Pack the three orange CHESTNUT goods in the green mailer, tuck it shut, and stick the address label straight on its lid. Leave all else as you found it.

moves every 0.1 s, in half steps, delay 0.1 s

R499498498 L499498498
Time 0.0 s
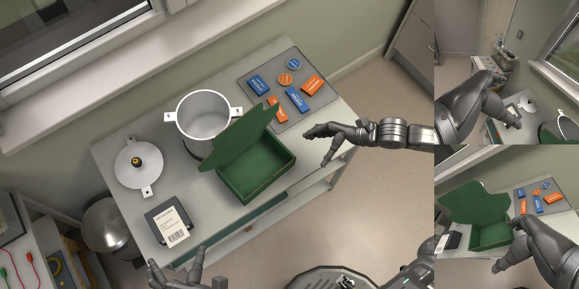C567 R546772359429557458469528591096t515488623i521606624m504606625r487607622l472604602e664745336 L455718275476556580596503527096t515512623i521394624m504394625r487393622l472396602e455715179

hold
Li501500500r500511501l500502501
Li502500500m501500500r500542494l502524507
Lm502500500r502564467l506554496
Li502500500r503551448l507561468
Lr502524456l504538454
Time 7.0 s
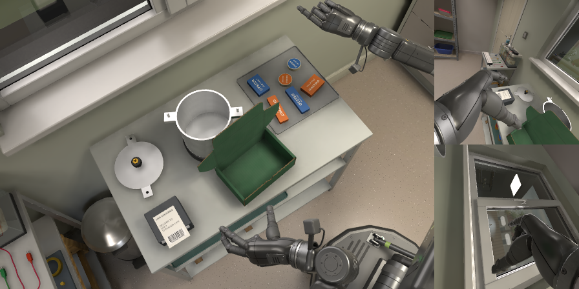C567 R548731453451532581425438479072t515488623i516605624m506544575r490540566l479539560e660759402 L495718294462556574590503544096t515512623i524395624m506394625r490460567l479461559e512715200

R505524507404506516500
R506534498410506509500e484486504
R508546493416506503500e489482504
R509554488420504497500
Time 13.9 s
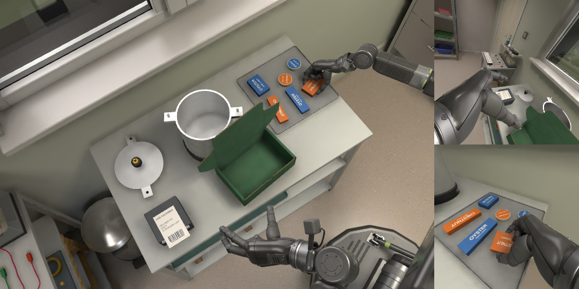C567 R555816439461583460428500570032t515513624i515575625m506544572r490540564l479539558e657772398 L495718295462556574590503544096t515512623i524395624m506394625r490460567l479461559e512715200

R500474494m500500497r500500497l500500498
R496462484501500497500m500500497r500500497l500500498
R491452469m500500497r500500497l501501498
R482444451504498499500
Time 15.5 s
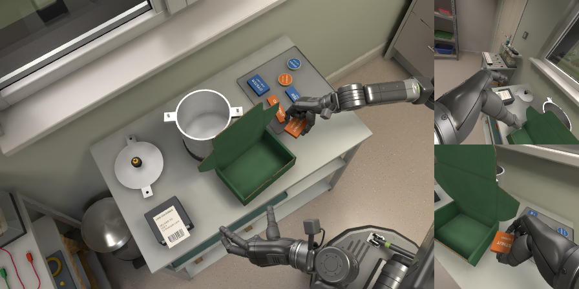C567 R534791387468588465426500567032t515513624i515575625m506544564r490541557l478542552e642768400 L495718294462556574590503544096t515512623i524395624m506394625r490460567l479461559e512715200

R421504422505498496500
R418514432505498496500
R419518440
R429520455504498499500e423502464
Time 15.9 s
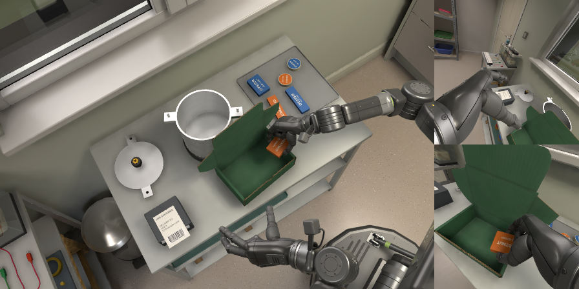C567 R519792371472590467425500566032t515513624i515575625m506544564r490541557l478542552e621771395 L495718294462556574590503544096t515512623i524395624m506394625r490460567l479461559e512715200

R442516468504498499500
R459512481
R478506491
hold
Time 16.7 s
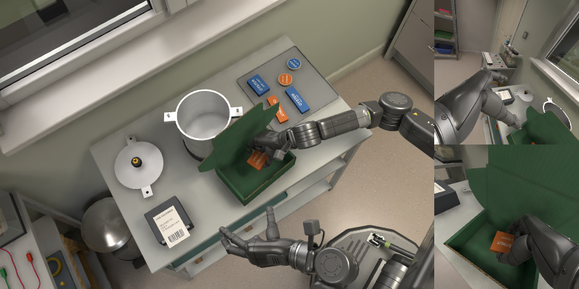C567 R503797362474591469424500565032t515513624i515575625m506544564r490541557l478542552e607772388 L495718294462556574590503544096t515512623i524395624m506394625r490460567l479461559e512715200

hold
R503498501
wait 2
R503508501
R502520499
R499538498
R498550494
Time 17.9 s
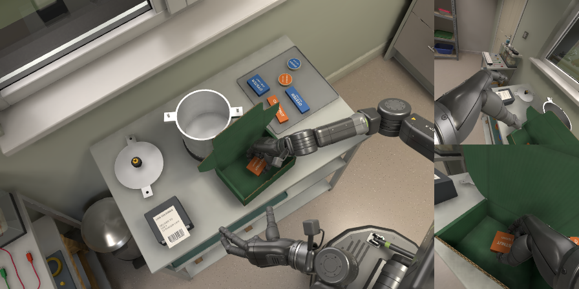C567 R502809361474591469424500565032t515513624i515575625m506544564r490541557l478542552e608779385 L495718294462556574590503544096t515512623i524395624m506394625r490460567l479461559e512715200

R502518499
R502510499
hold
hold
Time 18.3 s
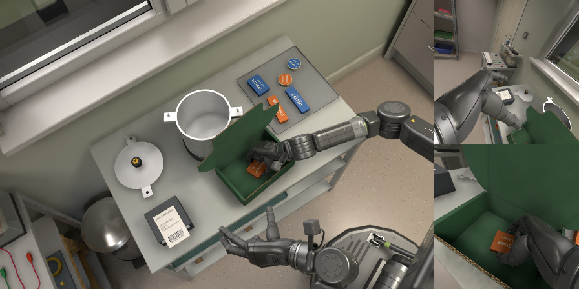C567 R501816361473591469424500565032t515513624i515575625m506544564r490541557l478542552e609781384 L495718294462556574590503544096t515512623i524395624m506394625r490460567l479461559e512715200

R502498499t499506500i501495500r500501500
R502496499t500502500i501498500
Rt500499500i500501500r500499500
Rt500499500r500499500
R502494499t500498500i499502500
R503486501t500497500i500502500
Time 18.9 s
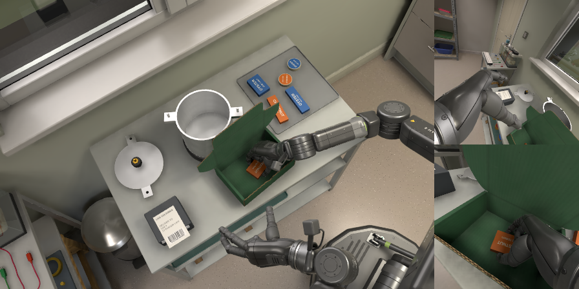C567 R501816360474591469424500566034t515511625i515577625m506544564r490541558l478542552e608780384 L495718294462556574590503544096t515512623i524395624m506394625r490460567l479461559e512715200

R503470501t500495500i500507500m500500502r500500501l500499501
R506454504t500493500i500510500m500499505r500500503l501498503
R513436508500504500500t500496500m500500506r500499504l500499502
R524424515501508502500i500505500m500500506l501498503
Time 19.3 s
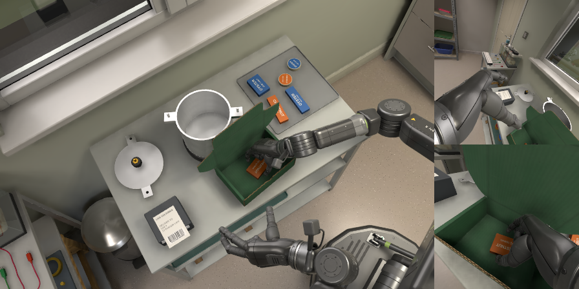C567 R502809361473591469425500566044t514506625i515585625m506543568r490541559l478540554e608779385 L495718294462556574590503544096t515512623i524395624m506394625r490460567l479461559e512715200

R542426521501516502500m500500505r500500502l501498503
R557434528499522504500r500500502e534478530
R570448541498530507500r500500502l500500502
R579462548498536507500r500500502
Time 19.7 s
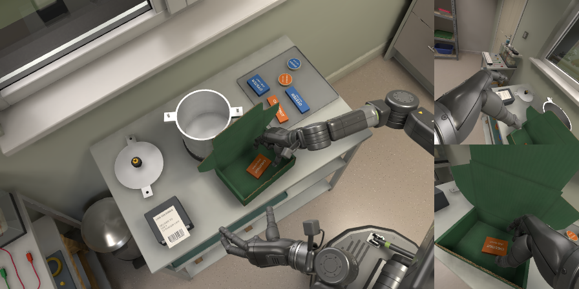C567 R509797365469591472432499573046t515505625i515588625m506543573r490540562l479538557e612774390 L495718294462556574590503544096t515512623i524395624m506394625r490460567l479461559e512715200

R580478558498540507500r500500502l500500501
R574486565498540507500r500500502l500500501
R564498573498538505500r500500502l500500501e560498519
R554506580498538505500e554498515
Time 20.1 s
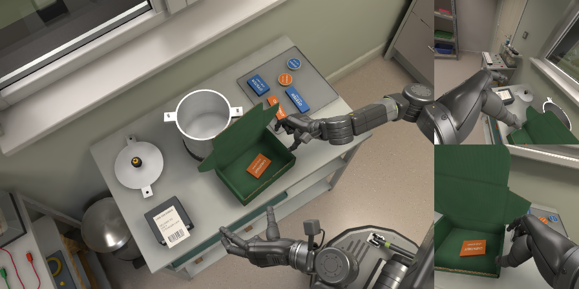C567 R524791376457588481454496589046t515505625i515588625m506543574r490540565l479538558e625774395 L495718294462556574590503544096t515512623i524395624m506394625r490460567l479461559e512715200

R543516589500540506500l501501501e548502510
R532520588500540506500e536506504
R522522592498540507500e524508502
R517522594498538507500e515508499
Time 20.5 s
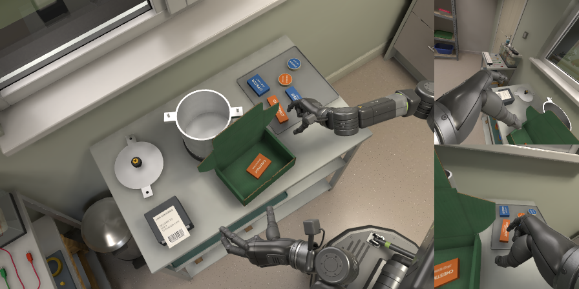C567 R534794396449586495484496599046t515505625i515588625m506543574r490540566l479539559e635774397 L495718294462556574590503544096t515512623i524395624m506394625r490460567l479461559e512715200

R512522593500538506500e506508498
R509518595501540508500e496506495
R507520595499540509500e487508494
R504518594499540509500e481508494
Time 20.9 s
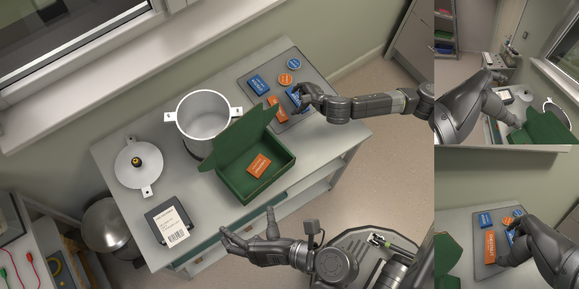C567 R536799417445583509512497599046t515505625i515588625m506543574r490540566l479539560e637776397 L495718294462556574590503544096t515512623i524395624m506394625r490460567l479461559e512715200

R500522594500540506500e469508492
R496522591500538506500e462506490
R494522579500534506500e460504489
R495522568500530506500
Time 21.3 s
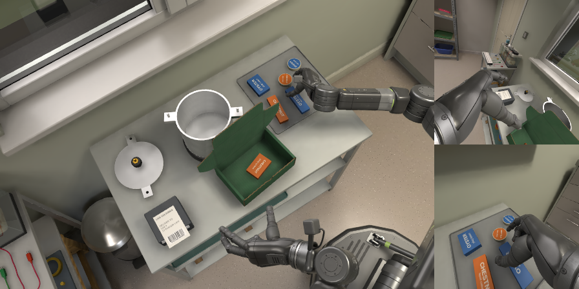C567 R536804437446581523538499593046t515505625i515588625m506543574r490540566l479539560e632777395 L495718294462556574590503544096t515512623i524395624m506394625r490460567l479461559e512715200

R495518546499522504500
R497512529501514502500
R498504513501508502500
hold
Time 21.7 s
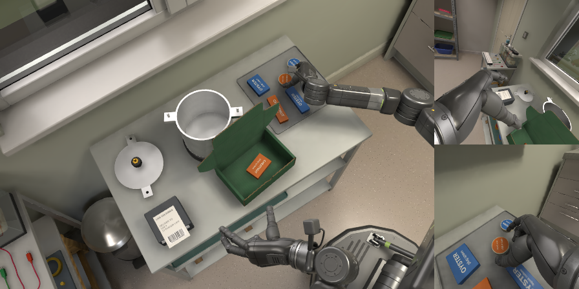C567 R535808446447579531551500586046t515505625i515588625m506543574r490540566l479539560e625778393 L495718294462556574590503544096t515512623i524395624m506394625r490460567l479461559e512715200

hold
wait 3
R499498498
hold
R499496498
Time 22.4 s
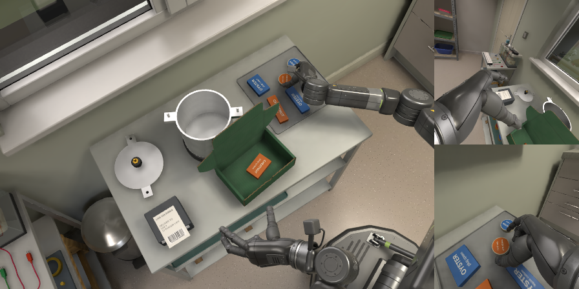C567 R535808446447579531551500586046t515505625i515588625m506543574r490540566l479539560e624778393 L495718294462556574590503544096t515512623i524395624m506394625r490460567l479461559e512715200

hold
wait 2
R498502501
R497508503
R493514505
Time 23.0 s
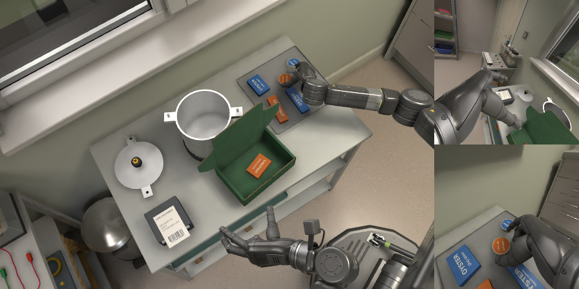C567 R535808446447579531551500586046t515505625i515588625m506543574r490540566l479539560e624778393 L495718294462556574590503544096t515512623i524395624m506394625r490460567l479461559e512715200

R493520505
R493524505
R493526505503500501500
R495520504
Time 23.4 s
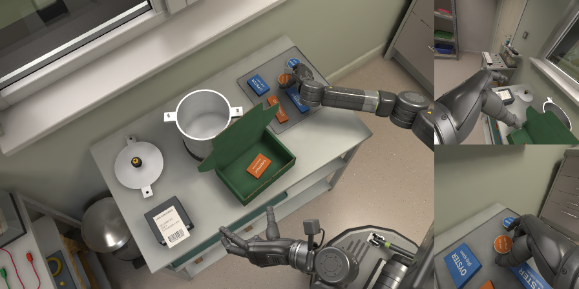C567 R533813447447579531551500586046t515505625i515588625m506543574r490540566l479539560e622779392 L495718294462556574590503544096t515512623i524395624m506394625r490460567l479461559e512715200

R499516503
R502510499
R502506499
R502502499
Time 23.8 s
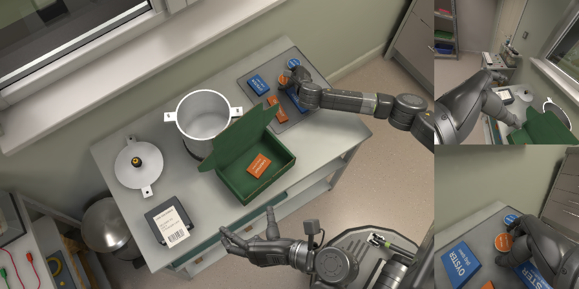C567 R532816448447579532551500586046t515505625i515588625m506543574r490540566l479539560e621781391 L495718294462556574590503544096t515512623i524395624m506394625r490460567l479461559e512715200

hold
hold
Rt499504500i500495500
hold
Ri500495500
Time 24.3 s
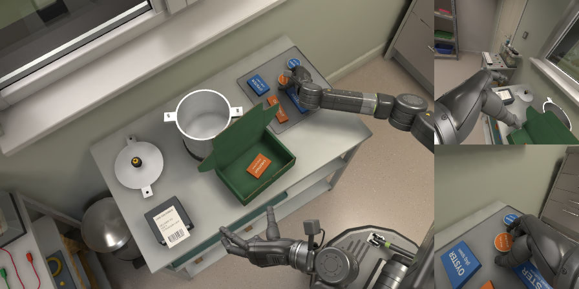C567 R532816448447578532551500586044t515505625i515586625m506543574r490540566l479539560e621781391 L495718294462556574590503544096t515512623i524395624m506394625r490460567l479461559e512715200

Rt499504500i500495500
Ri500495500
Rt499504500i500495500
Rt499504500i500495500
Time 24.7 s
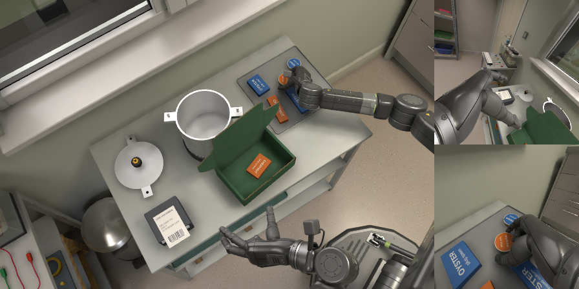C567 R532816448447578532551500586039t516508625i515581625m506543574r490540566l479539560e621781391 L495718294462556574590503544096t515512623i524395624m506394625r490460567l479461559e512715200

Rt499504500i500495500
Rt499504500i500495500
Rt499504500i500495500
Rt499504500i500495500
Rt499501500i500499500
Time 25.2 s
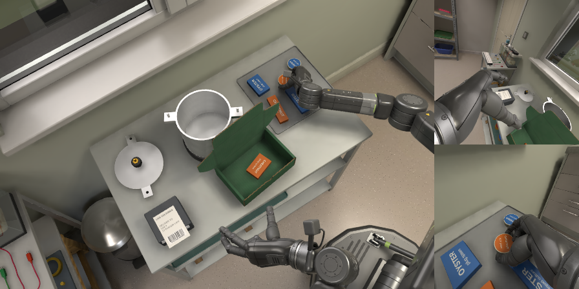C567 R532816448447578532551500586034t516511625i515575625m506543574r490540566l479539560e621781391 L495718294462556574590503544096t515512623i524395624m506394625r490460567l479461559e512715200

Rt499506499i500495499m500500499r500500499l500500499
Rt499508499i500493498m500500497r500500497l500500497
R502496499t499509499i500492498
R502490499i501492499m500500497r500500497
R502476495500498500500m500500497r500500497l501500498
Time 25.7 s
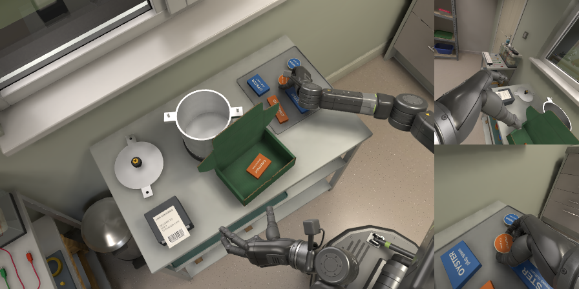C567 R532816448447579532551500586031t516512624i515574625m506543571r490540563l479539557e621781391 L495718294462556574590503544096t515512623i524395624m506394625r490460567l479461559e512715200

R502460489500496500500t501508500m500500497l501501498
R506446476500490500500m500500497r500500497l500501498e522482515
R510436462500482500500m500500497l500500498e535480521
R512432445500474500500e544482522
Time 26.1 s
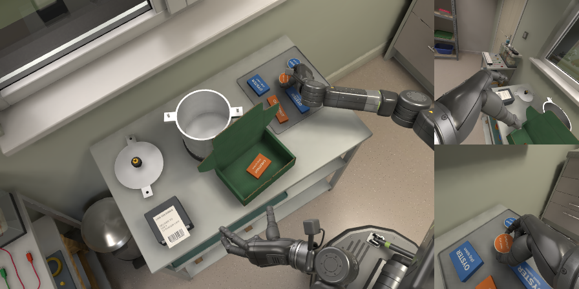C567 R532808445446579529547500588031t515512625i515574625m506543567r490540560l479540555e623779392 L495718294462556574590503544096t515512623i524395624m506394625r490460567l479461559e512715200

R513436429498468501500m500501498r500501498l500501498e547486519
R515446416498466501500e548488517
R513456406500464500500
R510470399500462500500r500501499
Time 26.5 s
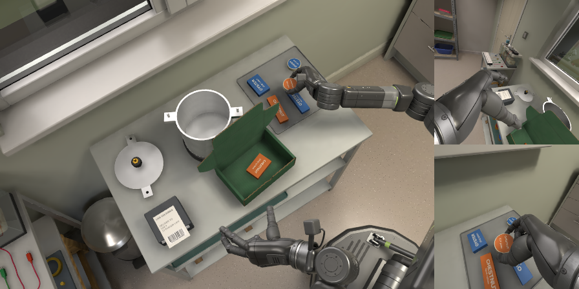C567 R535796429440579516526500596032t516512625i515574625m506544565r490541558l479541552e633776396 L495718294462556574590503544096t515512623i524395624m506394625r490460567l479461559e512715200

R507480395500462500500
R500488394500464500500
R494494394500464500500e508502499
R486494395498464501500e496500499
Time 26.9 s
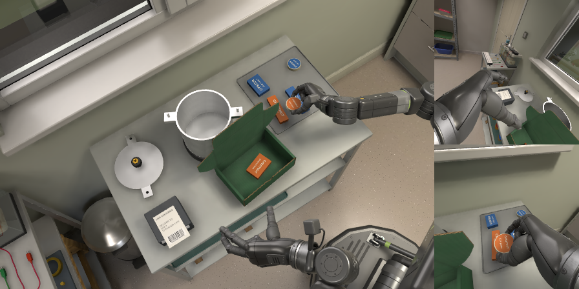C567 R535793407438579501501499600032t516512625i515574625m506544565r490541558l479541552e639776397 L495718294462556574590503544096t515512623i524395624m506394625r490460567l479461559e512715200

R480494397498464501500e484504497
R467492397498462501500e469508492
R459490404500464500500e458506490
R447490406500464500500e446504485
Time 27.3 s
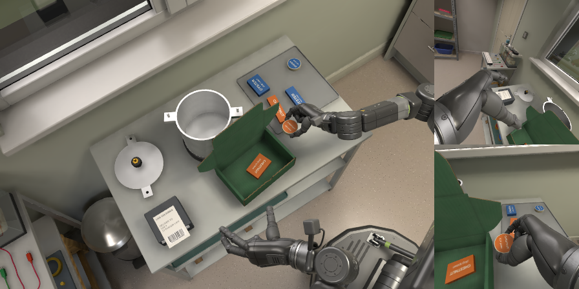C567 R529792385440579484475500597032t516512625i515574625m506544565r490541558l479541552e637777396 L495718294462556574590503544096t515512623i524395624m506394625r490460567l479461559e512715200

R440492415500464500500e441504483
R430494423500464500500e436500481
R422500430500464500500e432500478
R415506435498464501500e430498472
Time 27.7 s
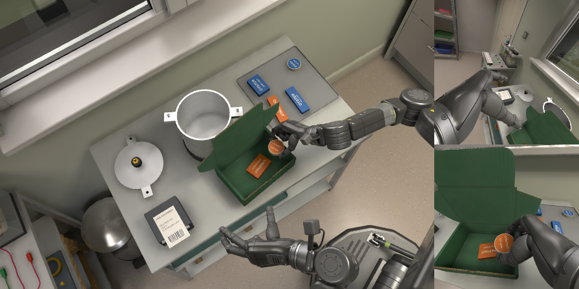C567 R516791368446579470451500587032t516512625i515574625m506544565r490541558l479541552e625777393 L495718294462556574590503544096t515512623i524395624m506394625r490460567l479461559e512715200

R413512442498464501500e433498469
R419516451500466500500e438496469
R429520462501472502500e445496471
R444518473501480502500
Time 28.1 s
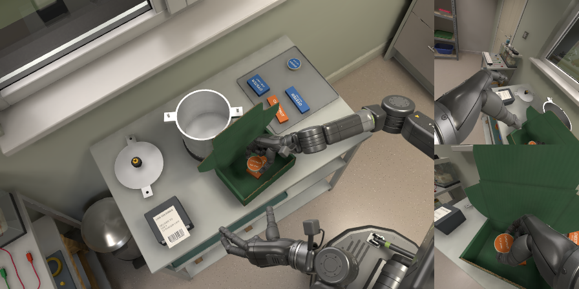C567 R500793357455579459433501574032t516512625i515574625m506544565r490541558l479541552e610777387 L495718294462556574590503544096t515512623i524395624m506394625r490460567l479461559e512715200

R460514483499486503500
R478508491499492503500
R493502498500496500500
hold
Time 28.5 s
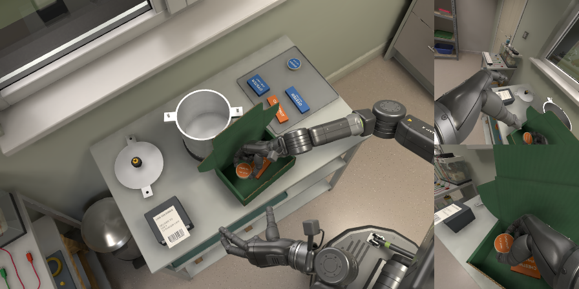C567 R490797353459579453425500566032t516512625i515574625m506544565r490541558l479541552e603776383 L495718294462556574590503544096t515512623i524395624m506394625r490460567l479461559e512715200

hold
Rt502508499i500492499r499501500
hold
hold
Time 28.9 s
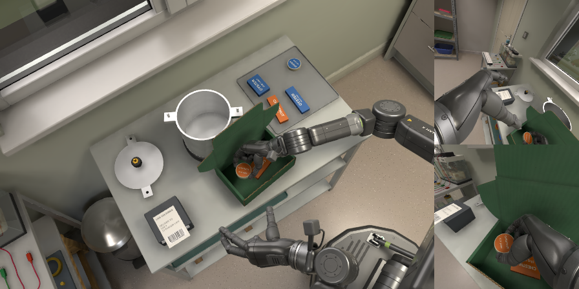C567 R490797353460579453424500565032t516513624i515574625m506544565r490542558l478541552e603776383 L495718294462556574590503544096t515512623i524395624m506394625r490460567l479461559e512715200

R504500501
R505500502
hold
Rt499508500
